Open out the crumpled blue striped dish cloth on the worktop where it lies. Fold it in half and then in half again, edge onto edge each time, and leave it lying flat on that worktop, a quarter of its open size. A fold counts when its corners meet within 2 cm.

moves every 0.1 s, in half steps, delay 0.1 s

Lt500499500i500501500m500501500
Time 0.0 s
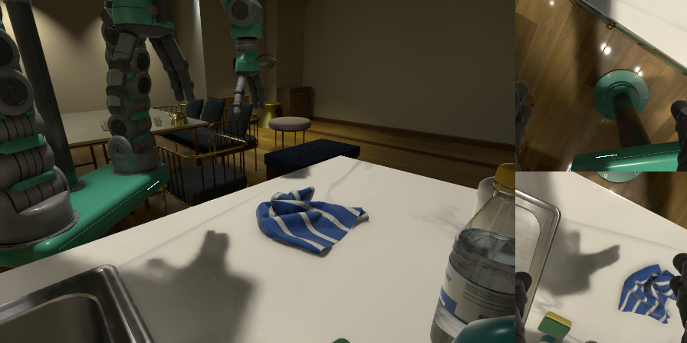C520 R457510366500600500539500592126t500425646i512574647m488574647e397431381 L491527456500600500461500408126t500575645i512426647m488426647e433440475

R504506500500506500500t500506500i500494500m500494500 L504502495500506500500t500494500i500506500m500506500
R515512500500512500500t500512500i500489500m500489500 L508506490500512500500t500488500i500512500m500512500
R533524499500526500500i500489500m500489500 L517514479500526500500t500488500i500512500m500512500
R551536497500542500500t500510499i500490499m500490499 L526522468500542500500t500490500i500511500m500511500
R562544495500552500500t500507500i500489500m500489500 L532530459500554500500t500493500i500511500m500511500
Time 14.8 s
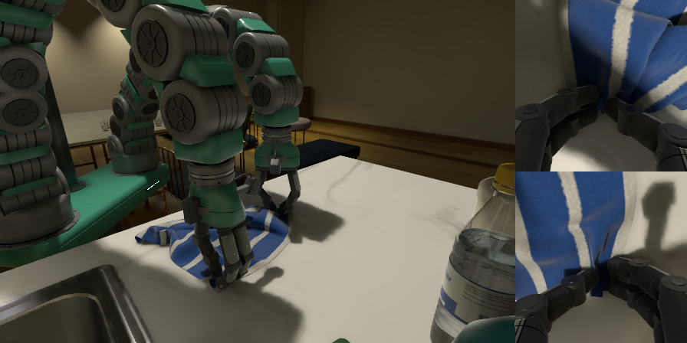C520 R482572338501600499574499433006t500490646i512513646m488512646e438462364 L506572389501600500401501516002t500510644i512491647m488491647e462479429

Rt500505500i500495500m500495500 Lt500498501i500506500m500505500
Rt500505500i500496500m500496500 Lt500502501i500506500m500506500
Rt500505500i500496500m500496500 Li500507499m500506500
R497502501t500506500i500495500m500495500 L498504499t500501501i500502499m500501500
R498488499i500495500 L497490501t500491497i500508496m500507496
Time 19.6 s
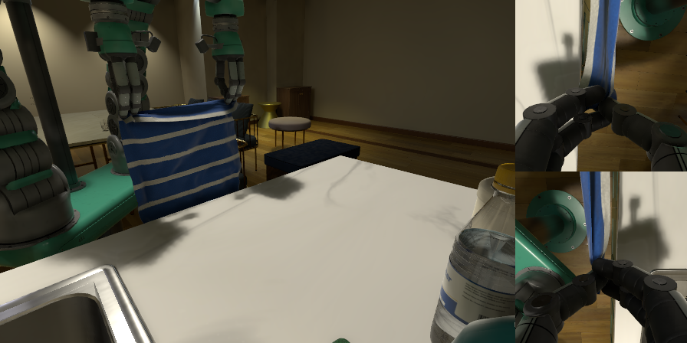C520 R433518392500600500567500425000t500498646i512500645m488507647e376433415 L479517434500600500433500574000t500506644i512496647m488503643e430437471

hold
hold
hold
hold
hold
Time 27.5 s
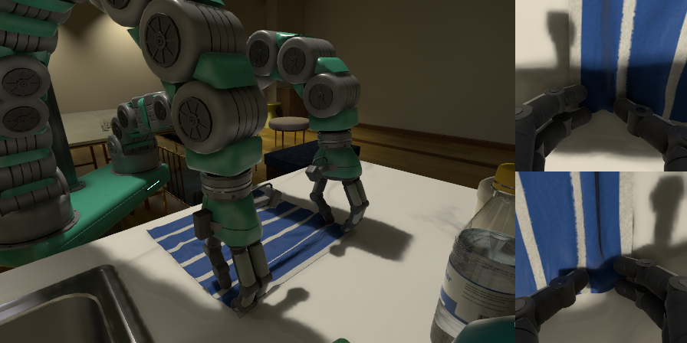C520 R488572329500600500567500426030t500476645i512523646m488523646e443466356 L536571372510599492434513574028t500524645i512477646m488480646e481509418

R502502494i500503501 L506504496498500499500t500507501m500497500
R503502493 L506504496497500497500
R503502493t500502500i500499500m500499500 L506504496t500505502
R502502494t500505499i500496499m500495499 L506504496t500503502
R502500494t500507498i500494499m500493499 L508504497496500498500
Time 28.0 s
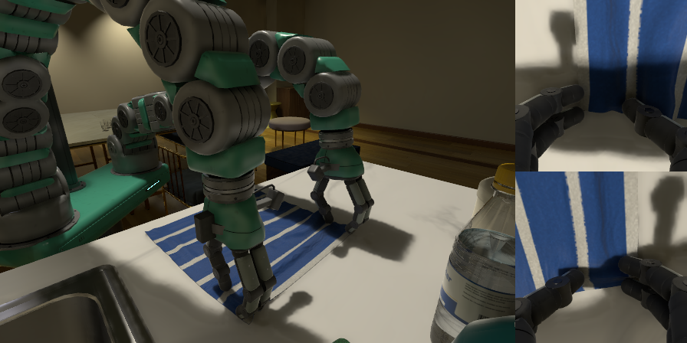C520 R489572327500600500567500426030t500477645i512523646m488525646e444467355 L537571371512599491434515574035t500529645i512476646m488477646e481512418

R502496494i500495499 L508500497497500497500t500500501
R502482496t500496501i500502501m500501501 L505488498497500497500t500499501
R497466501i500504501 L500472500495502496500t500498501
R485456515m500503501 L486458514498500499500t500497500
R469456533 L467456532505500504500t500497499
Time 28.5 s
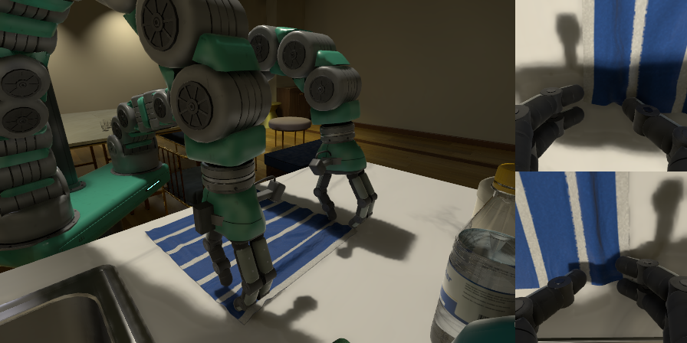C520 R488566328500600500567500425029t500476645i512522647m488523647e441463356 L537566372513598488434517573033t500527646i512476646m488477646e480503421

R451468556 L449464550511500511500t500497499
R439484570 L438482561515500517500
R439498570 L433498563515500517500
R443512565 L437510558512500513500
R454514553 L450516547507500509500
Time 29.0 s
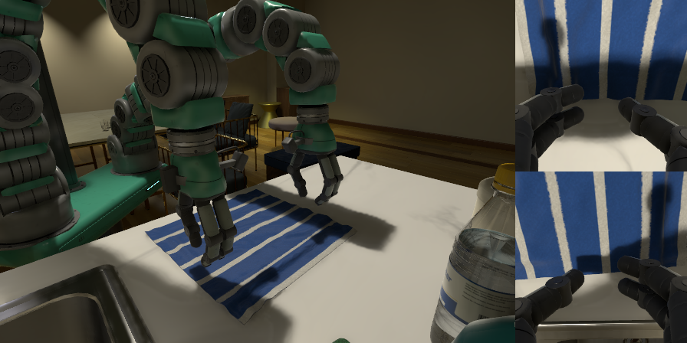C520 R475562342501600500567499426031t500476645i512523647m488523647e431456367 L523562385503600498433504574031t500525646i512476646m488477646e473487426

R470514535 L467514534
R484510517 L484510517
hold
hold
hold
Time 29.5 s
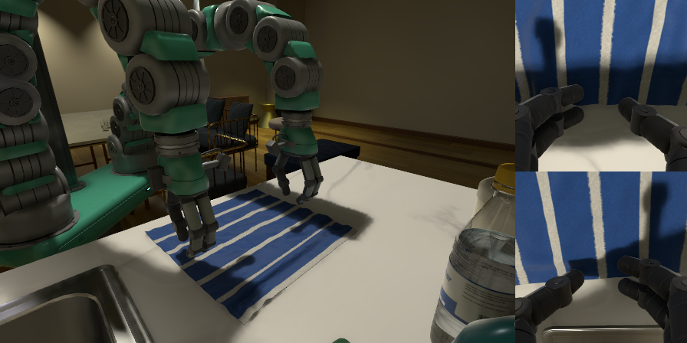C520 R469565348500600500567500425031t500476645i512523647m488523647e427454373 L516565391500600500433500575031t500525646i512476646m488477646e469481431

R500500500
hold
R500504500 L498502499
R501510498 L498510499
R502520496498498499500 L498520499500498500500
R502530496498496499500 L498530499
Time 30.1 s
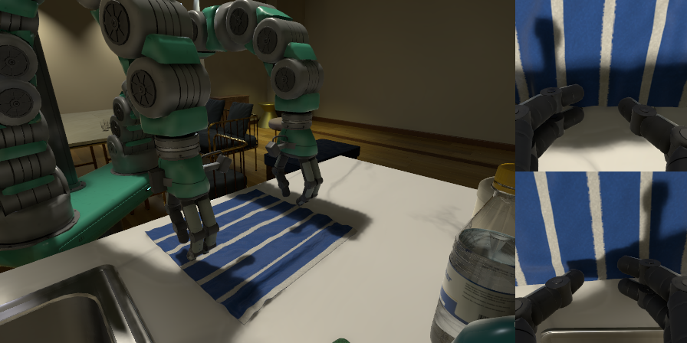C520 R469567348500600500567500426031t500476645i512523647m488523647e428456372 L516567391500600500433500574031t500525646i512476646m488477646e469481430

R502532496 L498532499499498497500
R502526496 L498526499
R501516498 L499516502
R500508500 L499508502
hold
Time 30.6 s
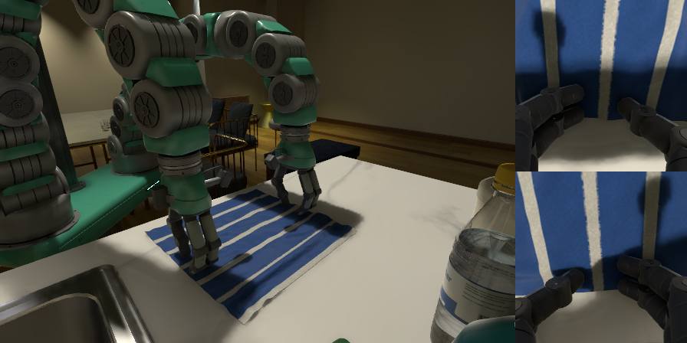C520 R469572347500600499568499427031t500475645i512523647m488523646e430458371 L516572391501600499432501574030t500524645i512476646m488477646e469483430

hold
R497504503t500501500i500499500m500499500 L499504502t500499500i500501500m500501500
R496504505t500504500i500495500m500495500 L497504503t500496500i500504500m500504500
R495504507t500504500 L496504505
R493504506500500500500t500504500i500495500 L495504507t500496500i500504500m500504500
R492504508t500504500i500495500m500496500 L495504507t500497500i500504500m500504500
R492504508t500504500i500495500m500496500 L496504505t500497501i500504501m500504501
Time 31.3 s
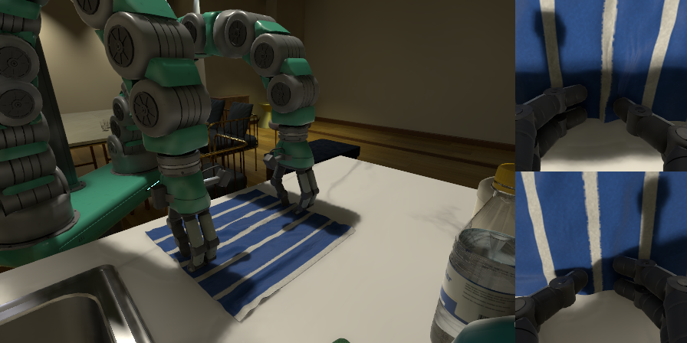C520 R469572348501600499568499427022t500480645i512519647m488519646e429458372 L515572392501600499432501574022t500519645i512480646m488480646e468482431

R491504507i500495500m500496500 L496504505t500497501i500504501m500504501
R491504507t500503501i500495500m500496500 L495504507t500497501i500505500m500504500
R492504508t500503501i500495500m500496500 L493506506t500496500i500506500m500505500
R493504506t500503501m500496501 L495506507t500495500i500506500m500505500
Rt500503500i500496500m500496500 Lt500496500i500505500m500505500
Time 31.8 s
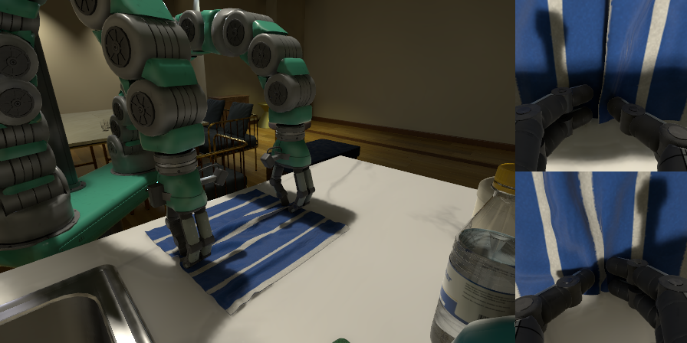C520 R467572350501600499568499427009t500486645i512512646m488513646e428458373 L514572393501600499432502574011t500514645i512486647m488485647e467480432

Rt500504500i500496500m500496500 Lt500496500i500505500m500505500
R497504501i500495500m500496500 L497504501t500496500i500505500m500505500
R497502501t500503501m500496501 L497502501t500496500i500505500m500505500
R497488501t500503501i500496501m500496501 L498490499t500496500i500506500m500505500
R497474501t500504500i500495500m500496500 L500474500t500496500i500506500m500505500
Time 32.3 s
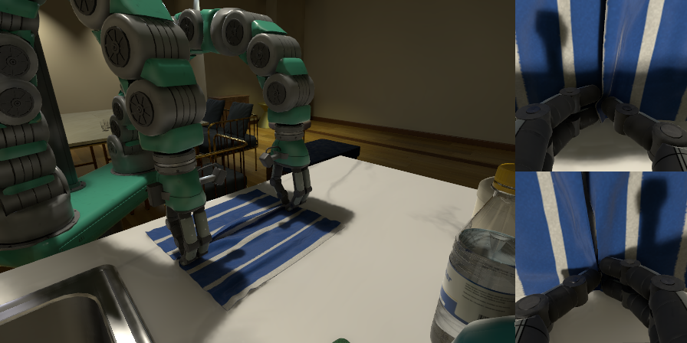C520 R467572350501600499568499427000t500491645i512506647m488507647e427457374 L513572394501600499432502574000t500508645i512493647m488492647e467480432

R499458502t500505500i500495500m500494500 L500458500t500495500i500506500m500506500
R500454500t500505500i500495500m500494500 L500454500m500507499
R500468500t500506499m500494499 L500468500t500493497i500507497m500506497
Rt500511495i500491496m500490495 Lt500483491i500515493m500514493
Rt500520489i500484492m500482491 Lt500475485i500521488m500521489
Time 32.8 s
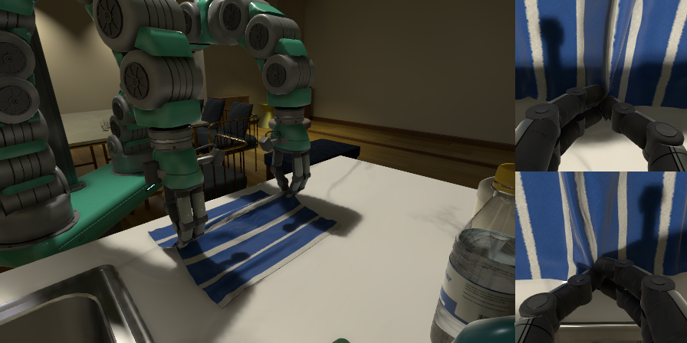C520 R467563350501600499568499427000t500494647i512502648m488505649e424453376 L513563394501600499432501574000t500507647i512495648m488494648e466476433

Rt500526483i500480488m500477487 Lt500473483i500523487m500522488
Rt500524485 Lt500473484m500522488
Rm500484490
hold
Rt500496501i500503500m500505501
Ri500504500m500506501
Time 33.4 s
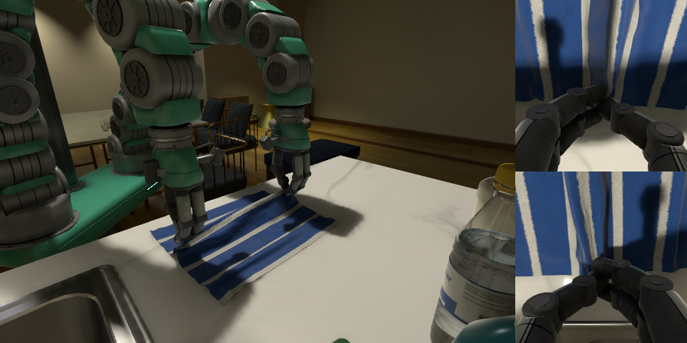C520 R467563350501600499568499427000t500498644i512501647m488499646e424453375 L513563394501600499432501574000t500506646i512496648m488495648e466476433

Rm500505501
Rt500503498i500498498m500499499
Rt500508496i500493496m500495497
Rt500505498i500496498m500497499
Rt500499500i500499500m500501500
Ri500500501m500502500
Rt500498500m500502500
Rt500499500i500500499
hold
R500498500i500500499 L501498503
R501492509t500499500 L501492509
R499482523500502500500 L502482520
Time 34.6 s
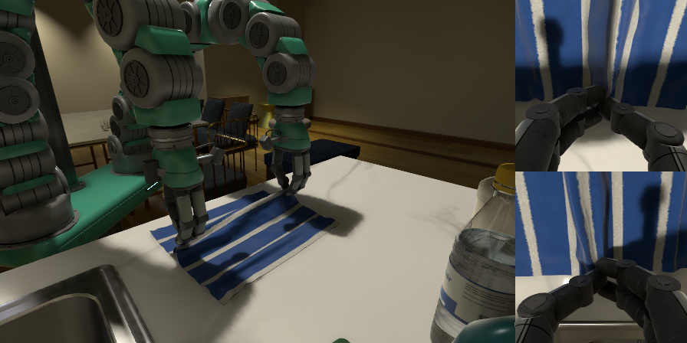C520 R467563350501600499568499427000t500497644i512503646m488502645e424453375 L513563394501600499432501574000t500506646i512496648m488495648e466476433

R500466543500504500500m500502501 L504466538499502502500
R499452560502504501500 L505452556501506503500
R500444574502504501500t500498500 L506444565502506501500
R498444577502506501500e477474573 L506446570502506501500
R499448582502506501500 L506448574502506501500
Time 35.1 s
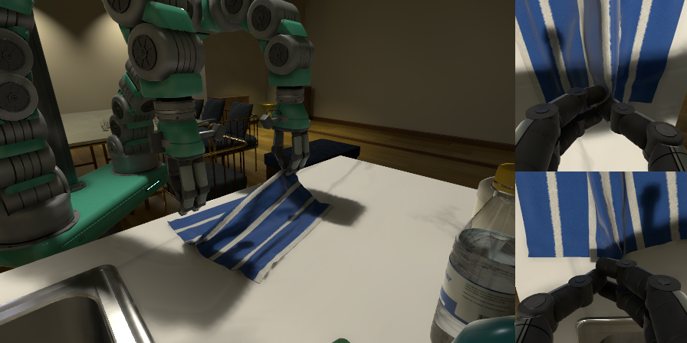C520 R466552365500600499566499425000t500496643i512503646m488503645e418446391 L514552406501600499435501576000t500506646i512496648m488495648e464466444

R500452584502506501500m500503501 L505452576502506501500
R496456587501506503500 L505456576502506501500
R497458585502506501500 L507460577501506503500
R498460588502506501500i500501501 L507458578500506500500
R498464590502506501500 L508460579500506500500
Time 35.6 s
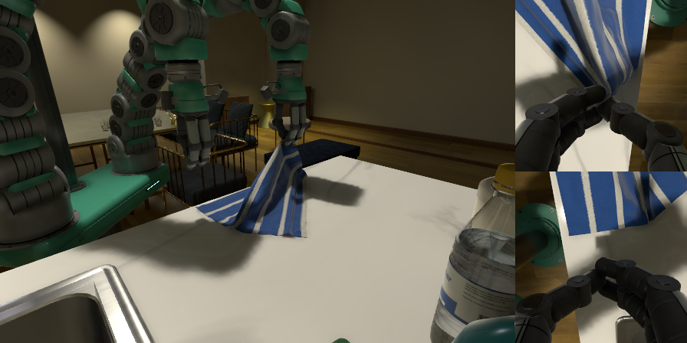C520 R465540386501600500561499421000t500495643i512503645m488505646e411442409 L516540426500600500439500579000t500506646i512496648m488495648e462457459

R500470589502506501500 L507468577500506500500
R500476584502506501500m500499500 L508478575502506501500
R500484567 L507484557
R505494541502504501500 L507494535502502501500
R512512507504502502500 L511514505504502502500
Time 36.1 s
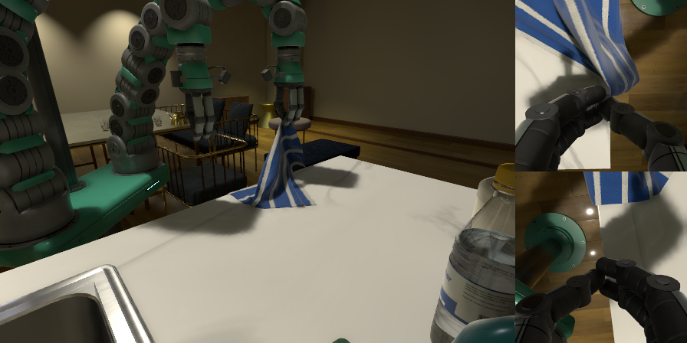C520 R465534407500600500558500418000t500495643i512504646m488505646e407442421 L517533444500600500443500582000t500506646i512496648m488495648e461452471

R520530478505500504500 L520530478505502504500
R531544452508500506500i500499500 L531542452508500506500
R540550439510500506500 L540550441510500506500
R541552437512500507500m500499500 L541554437512500507500
R537554442512500507500 L541554443512498507500
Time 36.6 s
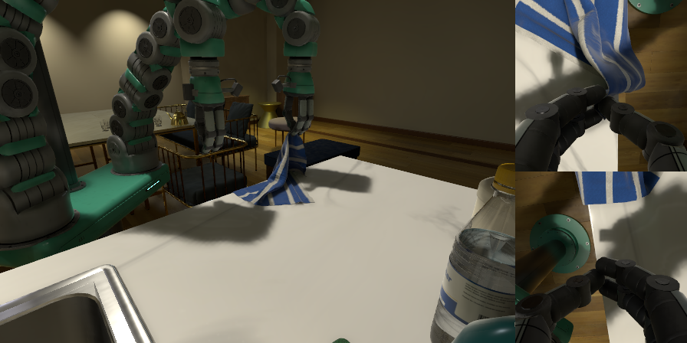C520 R471541400496600505557506418000t500495643i512503646m488504646e418445411 L523541437496600505443493582000t500506646i512496648m488495648e470462460

R537556442512500507500t500501500 L539558442511500505500
R540560441514500508500 L540562439508500501500
R543562438513500510500m500499499 L542562435506500496500
R544558436513500510500 L540560439502500490500
R540552439514500508500m500498499 L537554442500502485500
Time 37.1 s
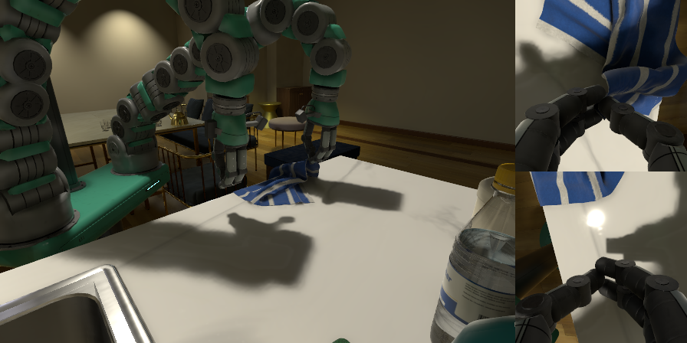C520 R482558383486597518556523420000t500495644i512503646m488504646e443458385 L535558420494599514443485581000t500506646i512496648m488495648e485490439

R539546442513500505500 L536544445498502484500
R531540450508500506500 L531538452497502486500
R528532459507500505500 L527532461496500488500
R521522470t500501500 L521520470496500490500
R515516480502502501500 L515514480
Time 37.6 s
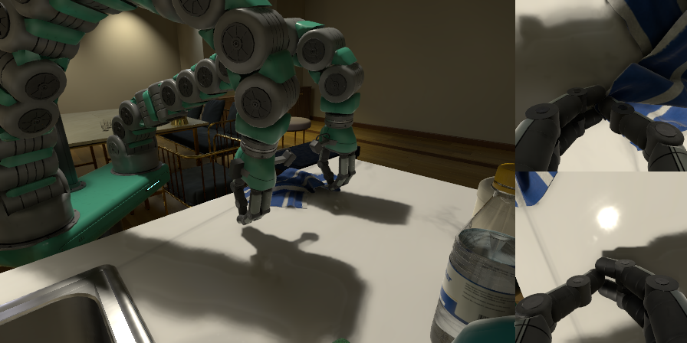C520 R491568370480594527554534423000t500495644i512503646m488504646e455469368 L543568407506599513443493582000t500506646i512496648m488495648e487501432

R509506489i500499499 L509508489
R504502495501500498500
L500500500501500498500
R500500500500500500500
Rm500498500
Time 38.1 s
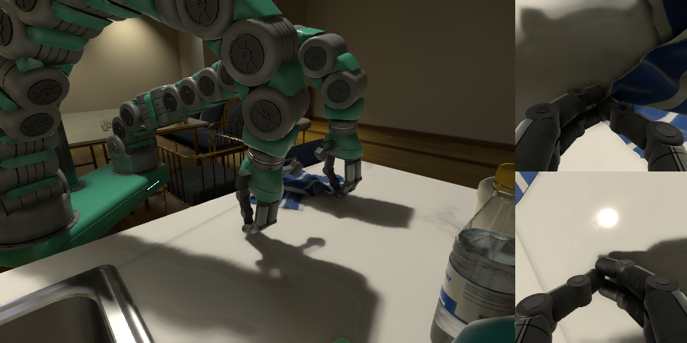C520 R493570368481594528554534423000t500495644i512503646m488504646e456470366 L545569405508599512443494582000t500506646i512496648m488495648e487502431

L500502500
hold
hold
R501490509498500499500i500499500 L500500500497500501500
R501478520496502498500t500494501i500506501m500505500 L500500500492500503500
R500462537491504496500t500485501i500515501m500513500 L501498503487500505500
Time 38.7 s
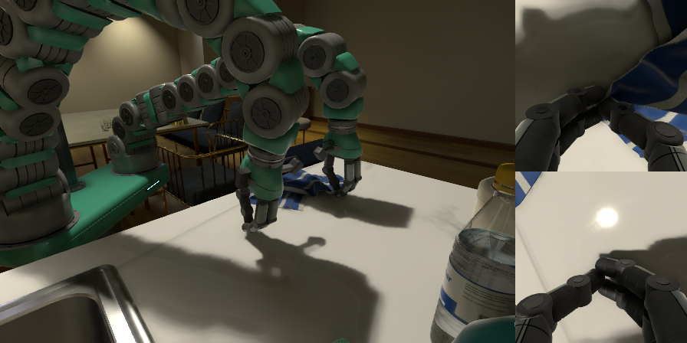C520 R493568370481594527553533422000t500494644i512504646m488504647e455469369 L545569405507599510443496582000t500506646i512496648m488495648e487501432

R499454554487508495500t500480501i500517500m500512499 L501498503484500508500
R500460574484510491500t500485501i500515500m500515500 L501496503482500508500
R499478586482512491500 L500498500481500509500
R497490596480512490500 L501498503481500509500
R500500600479512489500 L501498503482502508500
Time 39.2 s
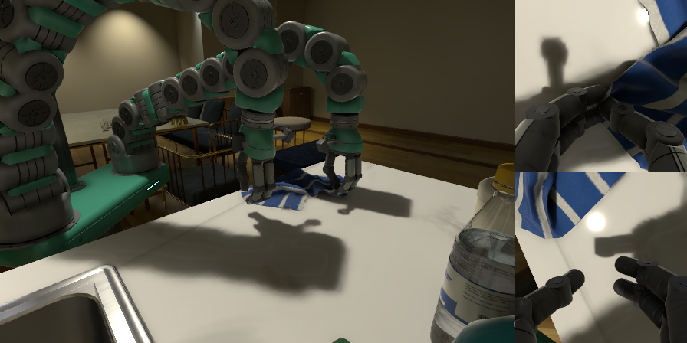C520 R493560389491599514548517414029t500475645i512522647m488521646e446459393 L545569405499600494443504582000t500506646i512496648m488495648e491499440

R498508594479514489500t500501500 L499496502484502507500
R500514584483512489500t500501500m500501500 L501498503490500504500
R500516563489508491500 Li500522488
R499514539492506494500 L501500498497500501500
R499508517
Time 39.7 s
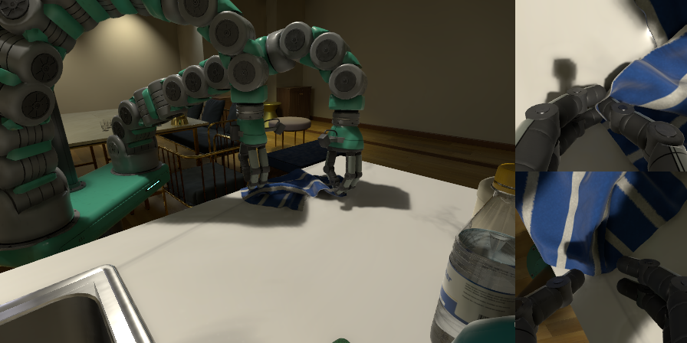C520 R493563406499600501541501409029t500476646i512522647m488522646e440460415 L545569406496599487443509582000t500506646i512496648m488495648e492498444

hold
R500500500
hold
R500502500
R500508500
R502518501
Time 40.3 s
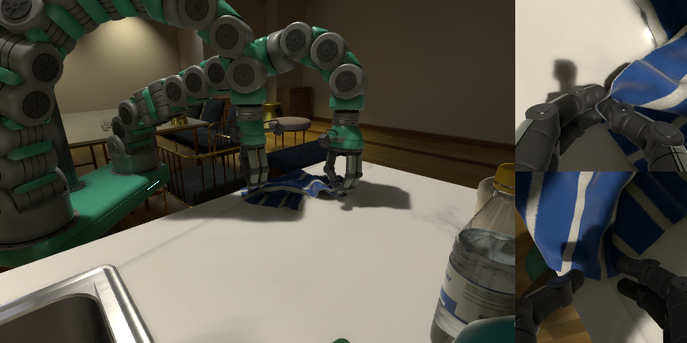C520 R492564408500600500540500408029t500476646i512522647m488522647e439461418 L545569405496599486443509582000t500506646i512496648m488495648e493498444

R503530499498500499500
R503536499
R504532502
R504524502
R500514500
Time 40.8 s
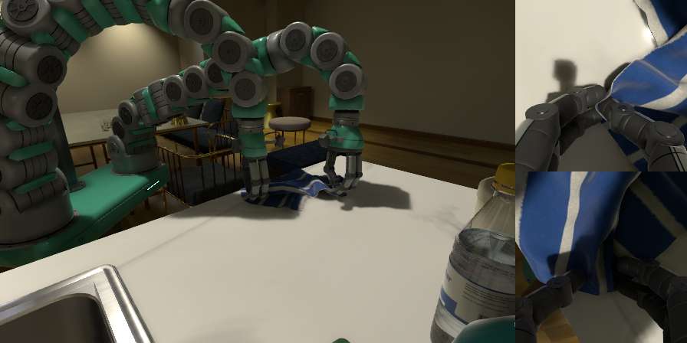C520 R493572408500600499540499408029t500476646i512522647m488522647e443465419 L545569405496599486443509582000t500506646i512496648m488495648e493498445

hold
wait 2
R499506502t500505500i500495500m500496500
R498506506
R495504507m500496500
R495504507t500504500i500495500m500496500
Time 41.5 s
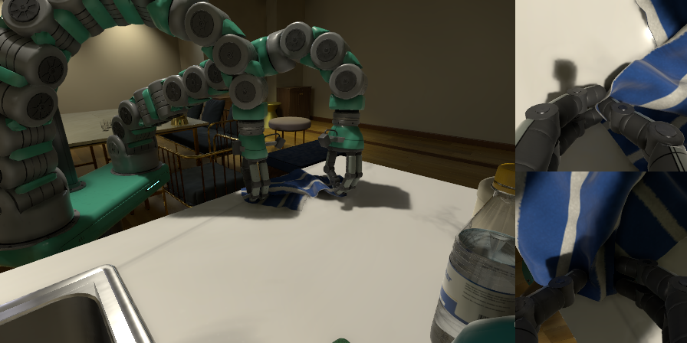C520 R493572408500600499540499408023t500479645i512520647m488520646e442465419 L545569405496599486443509582000t500506646i512496648m488495648e493498444

R495504507t500504500i500495500m500496500
R494504508t500504500i500495500m500496500
R494504508500500500500t500503500i500495500m500496500
R494504508t500503501i500495501m500496501
R495504507t500503501i500496500
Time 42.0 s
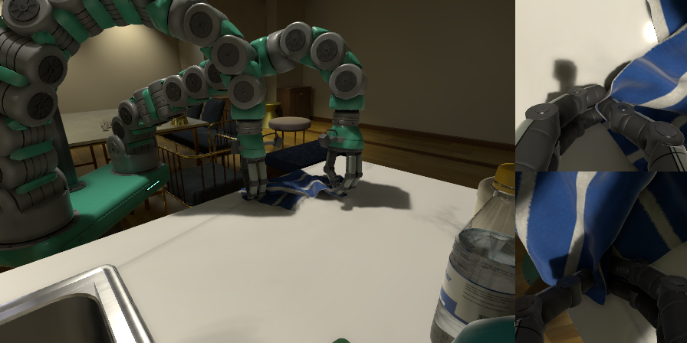C520 R492572410501600499540499409011t500486645i512513646m488515646e441465421 L545569405496599486443509582000t500506646i512496648m488495648e493498444

R496504505t500503501i500495500m500496501
Rt500504500i500495500m500495500
Rt500504500i500495500m500495500
Rt500505500i500495500m500495500
R498500499t500501500i500494500m500499500
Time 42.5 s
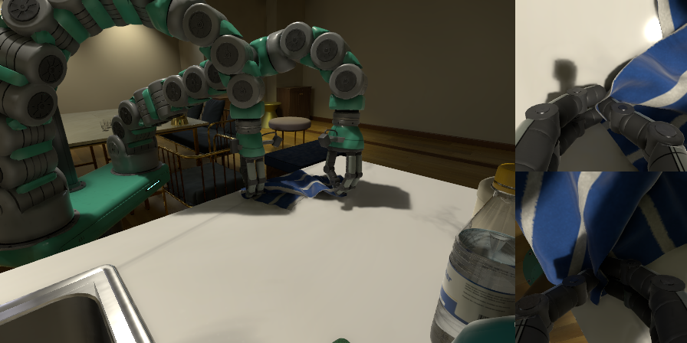C520 R492572411501600499540499409002t500490646i512507647m488510647e441465422 L545569405496599486443509582000t500506646i512496648m488495648e493498444

R500482496t500500499i500493499
R500460489t500511495i500491496m500491496
R502444486t500520490i500486492m500484493
R503446486t500526485i500481488m500480490
R502466490t500524486
